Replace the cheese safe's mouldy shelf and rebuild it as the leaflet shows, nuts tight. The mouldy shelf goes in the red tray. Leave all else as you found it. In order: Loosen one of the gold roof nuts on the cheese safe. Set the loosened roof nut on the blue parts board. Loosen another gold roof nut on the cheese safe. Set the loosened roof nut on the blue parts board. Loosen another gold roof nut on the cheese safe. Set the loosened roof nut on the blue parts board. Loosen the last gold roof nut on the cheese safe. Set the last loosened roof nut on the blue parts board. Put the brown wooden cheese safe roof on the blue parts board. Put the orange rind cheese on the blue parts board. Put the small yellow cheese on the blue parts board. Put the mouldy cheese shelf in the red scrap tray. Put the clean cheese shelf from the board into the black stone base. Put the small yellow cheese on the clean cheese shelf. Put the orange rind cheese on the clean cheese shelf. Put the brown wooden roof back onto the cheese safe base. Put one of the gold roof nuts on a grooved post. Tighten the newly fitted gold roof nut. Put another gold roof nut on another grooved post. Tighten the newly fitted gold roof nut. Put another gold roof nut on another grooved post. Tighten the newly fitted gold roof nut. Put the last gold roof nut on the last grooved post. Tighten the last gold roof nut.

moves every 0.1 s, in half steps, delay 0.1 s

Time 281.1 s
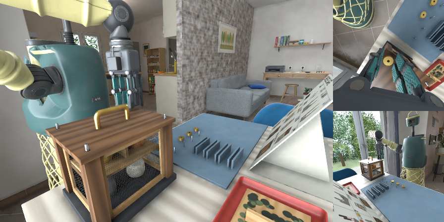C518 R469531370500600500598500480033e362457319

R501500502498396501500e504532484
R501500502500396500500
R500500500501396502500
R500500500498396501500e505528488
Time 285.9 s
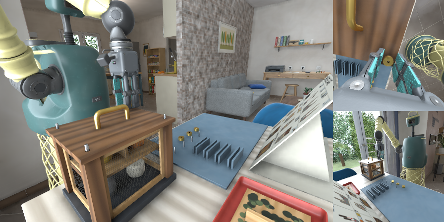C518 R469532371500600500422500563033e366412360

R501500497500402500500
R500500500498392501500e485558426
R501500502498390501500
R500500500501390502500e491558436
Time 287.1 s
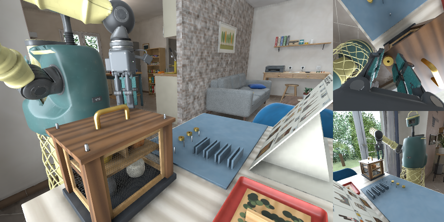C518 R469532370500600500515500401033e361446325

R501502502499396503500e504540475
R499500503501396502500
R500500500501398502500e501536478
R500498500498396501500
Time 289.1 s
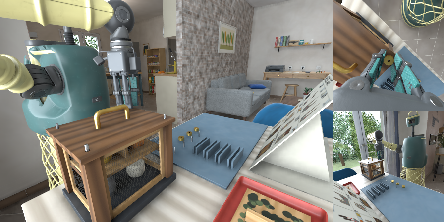C518 R469532370500600500530500595022e363468314

R501498502500554500500e499490503
R501498502500582500500
R501498502501598497500e497478511
R501498502501604497500
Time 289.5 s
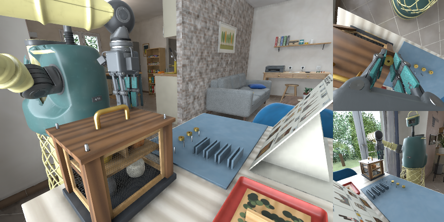C518 R469532370500600500572500570021e363464315

R501498502502604499500e495474512
R501498502502604499500
R501498502499604498500e496472514
R501500502499604498500
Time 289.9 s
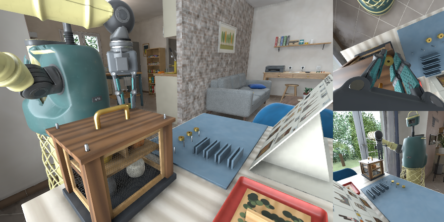C518 R469532370500600500600500498021e362458318

R501500502501604497500
R501500502501606497500e495468519
R501500502499604498500
R501500502500604500500e499466522
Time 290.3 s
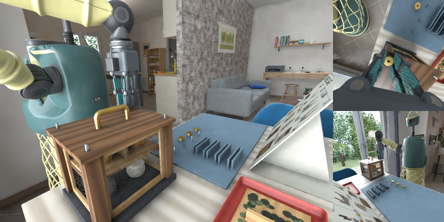C518 R469532370500600500568500427021e361450323

R501500502501604497500
R501500502501606497500e498462524
R501500502500608500500
R501500502500610500500e501456534
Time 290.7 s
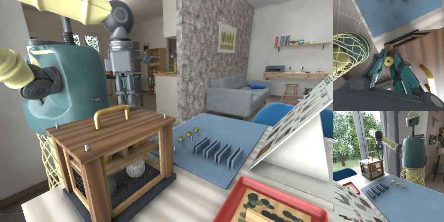C518 R469532370500600500505500400021e361444326

R501500502500608500500
R500500500499610498500e502452540
R501500502499610498500
R501500502500610500500e505446550
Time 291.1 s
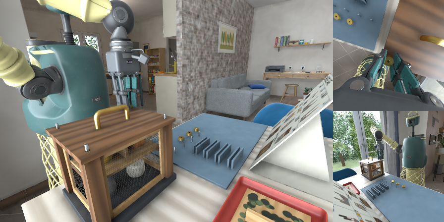C518 R469532370500600500422500437021e362431337

R501500502500610500500
R500500500499608498500e508446562
R500502500499608498500
R500502500499608498500e516444572
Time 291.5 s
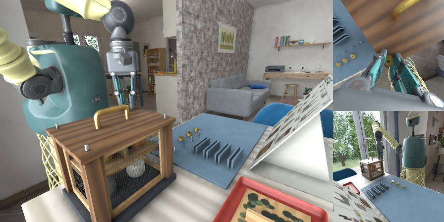C518 R469532370500600500401500515021e364419351

R500502500500608500500
R500502500500578500500e516460560
R500502500498532501500
hold
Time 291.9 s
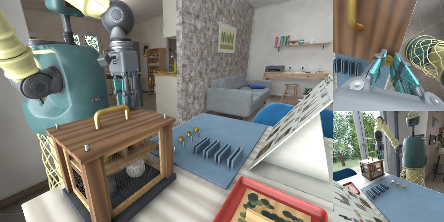C518 R469532370500600501431500573021e366411362

hold
R500502500498496501512
R500502500498492501500
R500500500500474500500e494514478
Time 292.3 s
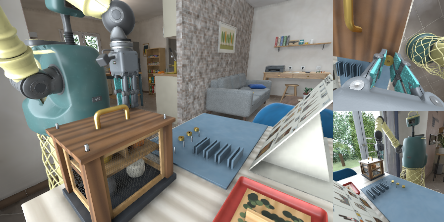C518 R469532370500600500431500573021e367411362

R501498502500452500500e486526460
R500500500500424500500e485540442
R500500500498402501500e484552428
R501500502500392500500
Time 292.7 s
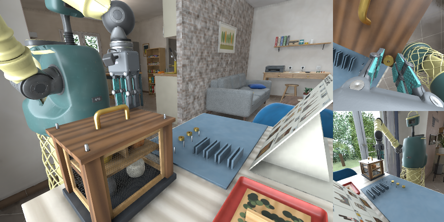C518 R469532370500600500406500535033e364419350

R501500502500390500500e489558433
R500500500498392501500
R500500500499392503500e493556444
R501500502501390502500
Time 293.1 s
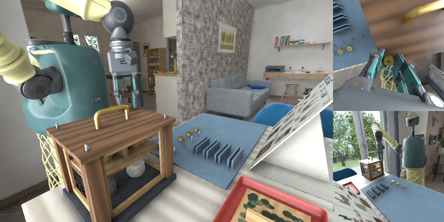C518 R469532370500600500407500464033e362428340

R502500499501390502500e496554454
R501500502500390500500e498552457
R501500502498390501500
R500500500498392501500e502544467
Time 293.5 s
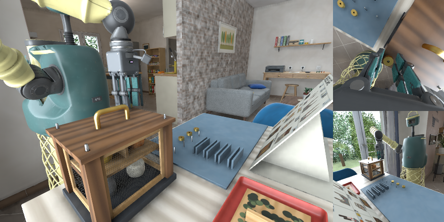C518 R469532370500600500464500407033e361440330

R501500502501394502500
R501500502501396502500e503542473
R500500500498400501500
R499500503498432501500
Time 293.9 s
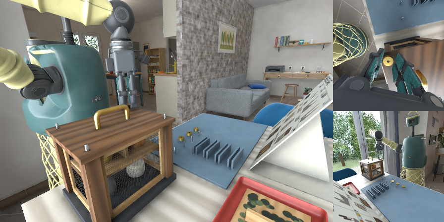C518 R469532370500600500552500415033e361451322

R499498503500474500500
hold
R500500500
hold
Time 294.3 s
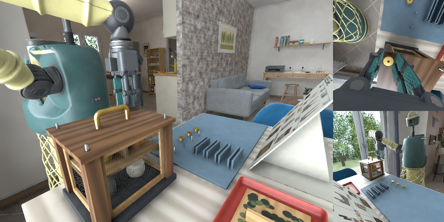C518 R469532370500600500569500427033e361451322

hold
R501500502500502500479
R500500500500508500500e501504497
R500500500500524500500e498498501
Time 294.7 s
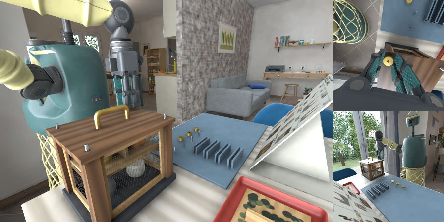C518 R469532370500600500567500425021e361452322

R500498500500546500500
R500500500500572500500e498474517
R500500500500594500500
R500500500499606498500e499460526
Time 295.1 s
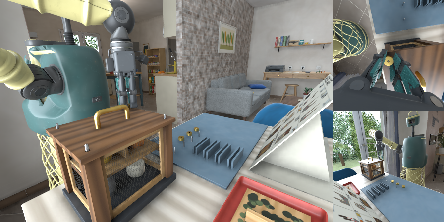C518 R469532370500600500531500405021e361449324

R500500500499608498500
R500500500500610500500e500456532
R500500500500610500500
R500500500499610498500e501450541
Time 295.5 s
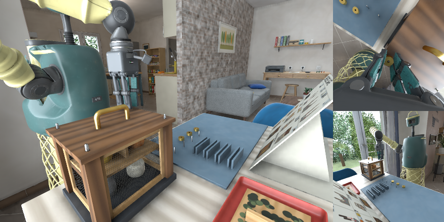C518 R469532370500600500442500419021e361437332

R500500500499608498500
R500500500499608498500e505446550
R501500502500610500500
R500500500500610500500e508444562
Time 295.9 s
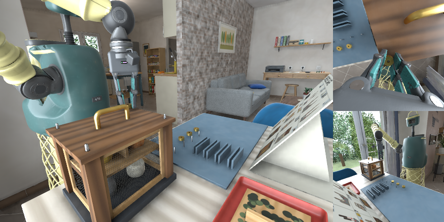C518 R469532370500600500401500488021e363425343

R500500500499610498500
R500502500499610498500e515444574
R500502500499604498500
R500502500498568501500e514464552
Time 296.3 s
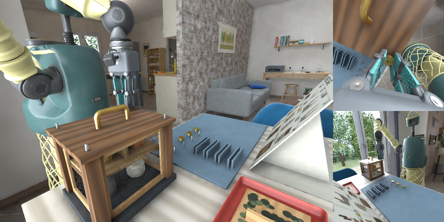C518 R469532370500600501424500565021e365413359

R500502500498524501500
hold
hold
R500500500500496500512
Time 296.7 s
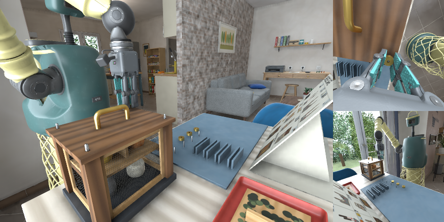C518 R469532370500600500432500573020e366412361

R500500500500492500500
R501500502500474500500
R501500502498452501500e492522466
R501500502498424501500
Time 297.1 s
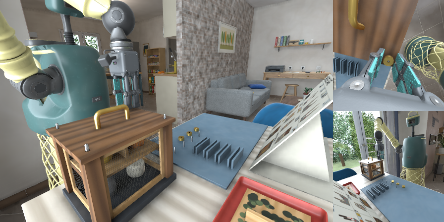C518 R469532370500600500419500558033e365414357

R500500500500402500500e484552431
R500500500500392500500e484560424
R500500500500392500500
R501500502499390503500e493558439
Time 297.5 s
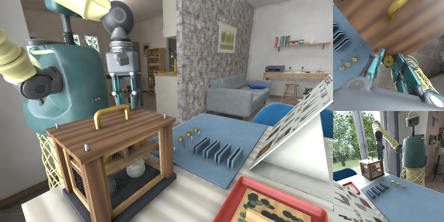C518 R469532370501600500401500483033e362426342

R501500502499392503500
R500500500501392502500e495554450
R500500500500390500500
R501500502500392500500e498550460
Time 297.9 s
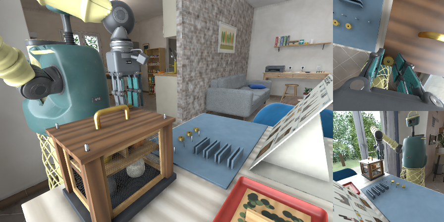C518 R469532370500600500446500416033e361438332

R501500502499392503500
R500500500499392503500e502546467
R501500502500396500500
R501500502500396500500e501540474
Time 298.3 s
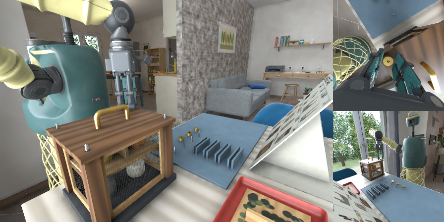C518 R469532370500600500524500403033e361447324

R500500500498398501500
R500500500498432501500
R499500503500474500500
hold
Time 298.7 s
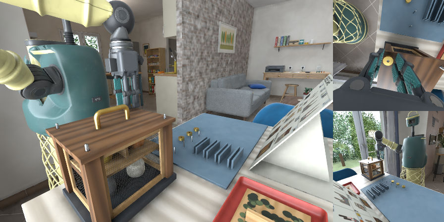C518 R469532370500600500569500427033e361452322

R501500502500500500500
hold
R500500500500500500479
R500498500500502500500e500506496
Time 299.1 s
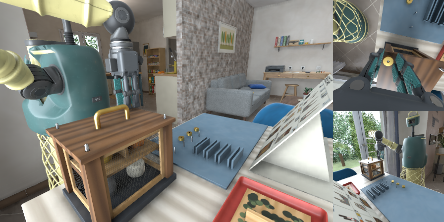C518 R469532370500600500569500427033e361452321

R500498500500506500500
R500500500500528500500
R500500500500556500500
R501500502500580500500e498474517
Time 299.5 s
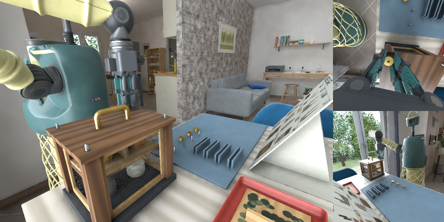C518 R469532370500600500551500414021e361450323

R500500500500596500500
R500500500502606499500e499462526
R500500500501610497500
R500500500499610498500e500456532
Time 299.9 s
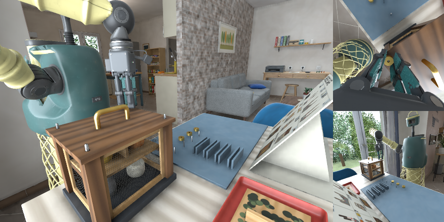C518 R469532370500600500476500403020e361442328

R500500500500608500500
R500500500500578500500
R500500500500534500500
hold
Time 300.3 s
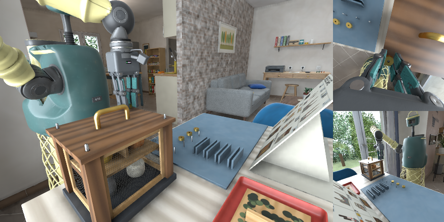C518 R469532370500600500429500429021e361435334

hold
R501500502500548500500e503482517
R501500502500594500500e506458538
R501500502499610498500e506446552
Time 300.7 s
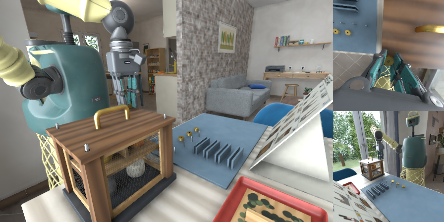C518 R469532370500600501410500457021e362431337

R500500500499612498500
R500500500500612500500e512442565
R500500500500608500500
R500500500500568500500e510464545
